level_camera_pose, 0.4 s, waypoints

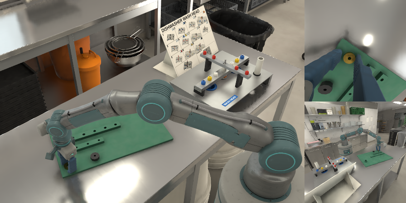R -348 1016 825, -11 99 11, -69 -16 70, 38. Base. Camera 1041, 0 64 77, 100 -1 0
R413754456489599511431484570038 B500500500

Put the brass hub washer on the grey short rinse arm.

R413755456489599512431484571033 B500501500
